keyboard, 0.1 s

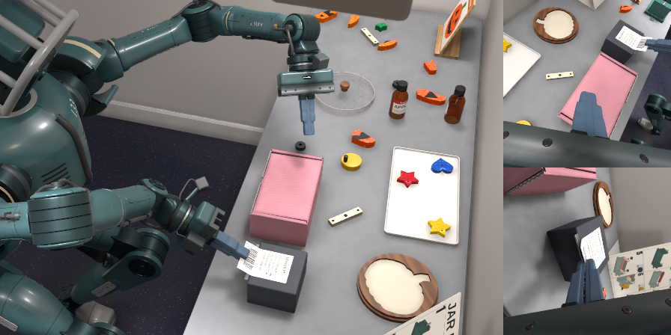R -13 1045 805, 84 48 -24, 46 -88 -13, 0. L 125 947 1055, 8 74 -67, -99 0 -12, 0. Base. Camera 1127, 0 71 71, 100 -1 0

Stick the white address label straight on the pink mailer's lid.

R> a1 r7 w1 x1
